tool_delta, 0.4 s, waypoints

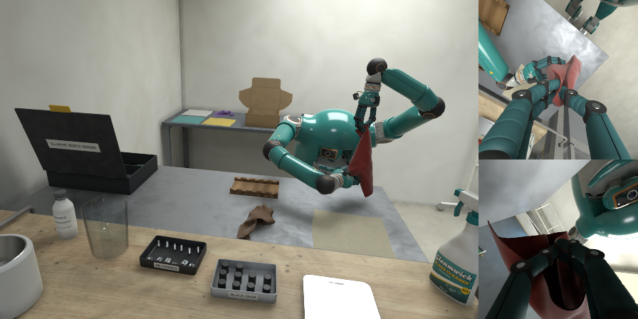R 513 511 1204, 73 9 68, -59 -42 69, 0, tips 0 -6 146, 12 5 148, -12 6 147. L 513 307 1207, -6 100 -5, 91 7 40, 0, tips 0 6 146, 12 -5 147, -12 -6 147. Base. Camera 621, 1 36 93, 100 -3 0

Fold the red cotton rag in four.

R498509489510500497500t500510496i500492496m500493497 L500500500500500478500t500492497i500506497m500508497 B500500500
